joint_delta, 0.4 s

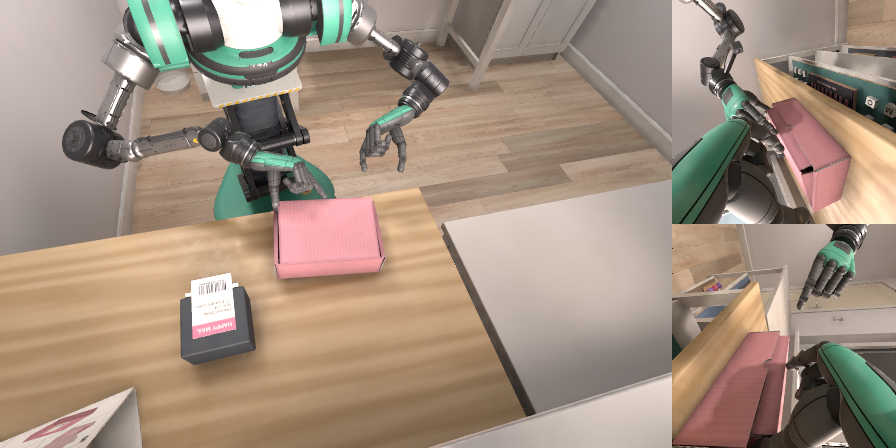R joints 53 48 -45 129 42 -45 -30, 544 -33 846, 74 10 -66, 6 97 22, 61, tips 19 -3 124, 15 101 125, 6 43 74, -10 40 66, -21 39 60. L joints 32 55 -5 121 98 -64 -106, 535 172 876, 77 -32 -55, 42 90 6, 46, tips 15 -5 124, 15 -89 125, 7 -44 75, -10 -40 66, -21 -39 60. Torso joints 123. Base. Camera 963 -161 1447, -47 25 -84, 39 92 5

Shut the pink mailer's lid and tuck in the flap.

R504496498498496489502512t499488497i500500500m500500501l500500500 L623475392471419481570501t500500500i500500500m500500500r500500501l500500501 B500500500
